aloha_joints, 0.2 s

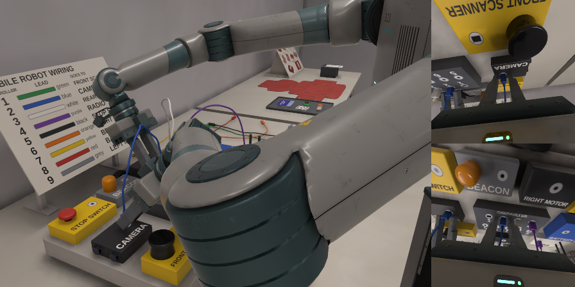R joints 80 20 -97 62 116 -90 -116, 617 -97 122, -48 21 -85, -40 -92 0, 28. L joints 73 36 -99 115 31 -62 72, 649 78 112, 59 -25 -77, 40 92 0, 28. Torso joints 823. Base. Camera 437 687 542, 5 -92 -39, -100 -5 0
[1.277, 0.625, -1.727, 2.010, 0.538, -1.089, 1.262, 0.22, 1.403, 0.345, -1.697, 1.090, 2.020, -1.569, -2.031, 0.22, 0.823, 0.000, 0.000, 0.000]

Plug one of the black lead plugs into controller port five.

[1.284, 0.633, -1.724, 2.031, 0.545, -1.101, 1.263, 0.22, 1.411, 0.342, -1.693, 1.074, 2.024, -1.584, -2.038, 0.22, 0.824, 0.000, 0.000, 0.001]
